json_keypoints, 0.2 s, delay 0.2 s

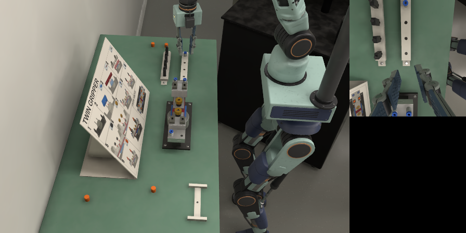R 393 -135 163, 0 1 -100, -96 -27 0, 30. Base. Camera 360 1154 1144, 4 -69 -73, -100 -7 1
{"arm": {"points": [392.8, -136.3, 282.8, 416.5, -128.4, 162.8, 368.5, -141.7, 162.8]}, "base": [0.0, 0.0, 0.000]}

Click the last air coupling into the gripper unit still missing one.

{"arm": {"points": [396.0, -229.4, 250.4, 419.9, -222.3, 130.4, 372.0, -235.6, 130.3]}, "base": [0.1, 0.1, 0.000]}
